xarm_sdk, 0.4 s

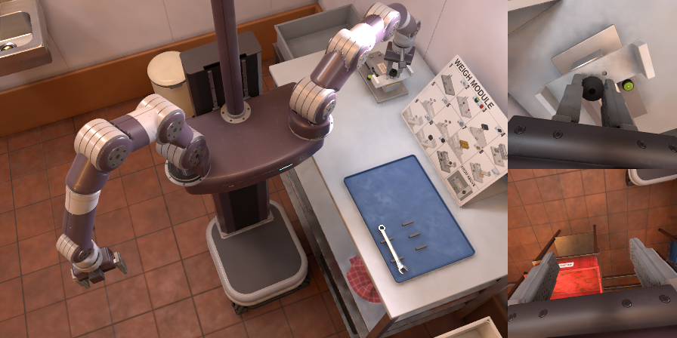R 237 -498 244, 0 0 -100, 0 100 0, 94. L -170 649 115, 0 -1 -100, -64 -77 1, 28. Base. Camera 777 -224 1496, -48 15 -87, 37 93 -4
right.set_servo_cartesian([237.1, -498.3, 243.9, 180.0, 0.0, -180.0])
right.set_gripper_position(850)
left.set_servo_cartesian([-170.0, 648.9, 114.7, 179.7, -0.6, -40.0])
left.set_gripper_position(249)
base.move(0.0, 0.0, 0.0)

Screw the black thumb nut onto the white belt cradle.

right.set_servo_cartesian([237.3, -498.0, 243.9, 180.0, -0.1, -180.0])
left.set_servo_cartesian([-169.7, 648.6, 107.2, 179.8, -0.5, -40.0])
left.set_gripper_position(0)
base.move(0.2, 0.0, 0.0)
